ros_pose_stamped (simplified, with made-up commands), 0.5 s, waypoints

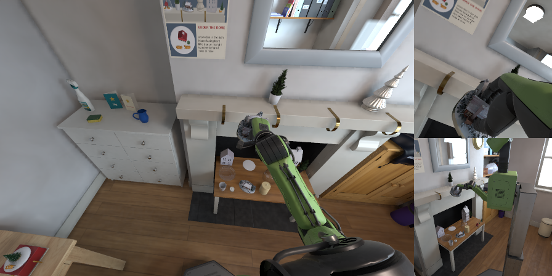R 530 -312 764, 50 -10 -86, 76 -43 49, 29, tips 16 31 125, 23 75 125, 6 75 125, -11 43 55. Base. Head -14 45. Camera 131 -21 1190, 69 -17 -70, -25 -97 0
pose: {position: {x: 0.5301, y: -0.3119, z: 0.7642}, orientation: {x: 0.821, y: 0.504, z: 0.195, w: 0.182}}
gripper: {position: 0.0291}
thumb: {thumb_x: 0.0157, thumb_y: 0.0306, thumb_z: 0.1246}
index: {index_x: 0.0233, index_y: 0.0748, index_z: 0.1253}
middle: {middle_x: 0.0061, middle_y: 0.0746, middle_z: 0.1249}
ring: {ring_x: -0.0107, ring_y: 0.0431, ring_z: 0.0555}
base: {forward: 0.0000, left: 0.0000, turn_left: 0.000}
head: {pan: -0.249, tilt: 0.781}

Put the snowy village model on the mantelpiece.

pose: {position: {x: 0.6784, y: -0.3588, z: 0.8245}, orientation: {x: 0.871, y: 0.457, z: 0.144, w: 0.105}}
gripper: {position: 0.0144}
thumb: {thumb_x: 0.0178, thumb_y: 0.0666, thumb_z: 0.1086}
index: {index_x: 0.0218, index_y: 0.0558, index_z: 0.1204}
middle: {middle_x: 0.0064, middle_y: 0.0575, middle_z: 0.1181}
ring: {ring_x: -0.0107, ring_y: 0.0431, ring_z: 0.0554}
head: {pan: -0.248, tilt: 0.779}
